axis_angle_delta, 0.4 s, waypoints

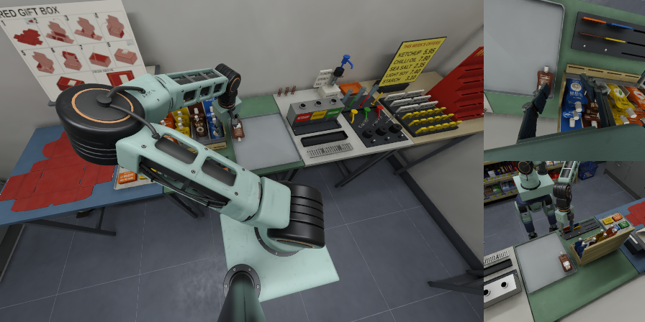R 497 84 184, 19 4 -98, -42 91 -4, 75. Base. Camera -16 121 758, 49 -10 -87, -20 -98 0

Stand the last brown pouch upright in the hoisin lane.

position: 7.6 -7.3 -8.0; rotation: 0.12 -0.10 -0.99 27.8; gripper: 8.0
base: 0.0 0.0 0.0
